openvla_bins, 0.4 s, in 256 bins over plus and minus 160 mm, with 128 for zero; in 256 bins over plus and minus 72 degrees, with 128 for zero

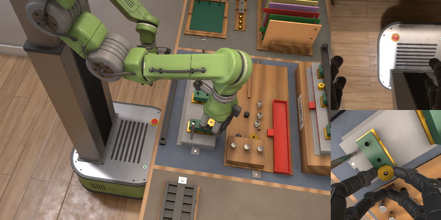R 146 45 935, 1 56 83, 65 -64 42, 19, tips 18 -17 146, 18 18 146, -18 7 143, -18 -6 143. L -67 -178 1438, 1 56 83, -16 82 -55, 126, tips 18 74 147, 18 -74 147, -18 -74 147, -18 74 147. Base. Camera 1692, -1 -56 -83

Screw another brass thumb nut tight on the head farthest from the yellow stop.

127 129 127 128 135 138 48 128 119 131 128 139 131 128 132 129 128 124 129 128 128 128 128 128 128 255 128 128 128 128 128 128 128 128 128 128 128 128 128 128 128
